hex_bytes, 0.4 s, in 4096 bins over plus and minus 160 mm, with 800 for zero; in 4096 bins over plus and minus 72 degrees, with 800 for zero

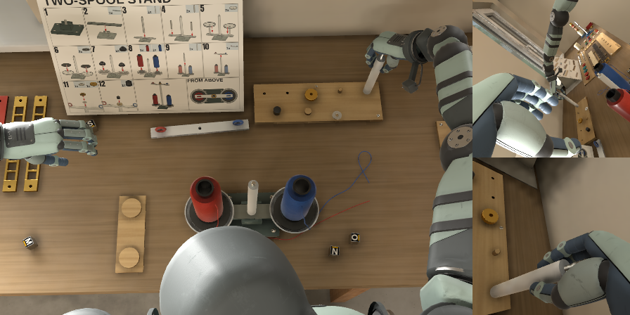R 302 1044 598, 0 100 0, -72 0 69, 12, tips 13 27 105, 20 53 105, 6 50 105, -8 34 50. L -260 798 299, 41 91 10, -88 42 -21, 45, tips 13 -11 105, 18 -68 106, 3 -68 106, -10 -69 102. Base. Camera 1935, -1 94 35, 100 1 0

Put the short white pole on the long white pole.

8117F67F6800800800FFF80080F7FE80080080080080080080080D7DC8008008008008008006FD800800800800800800800800800800800800800800800
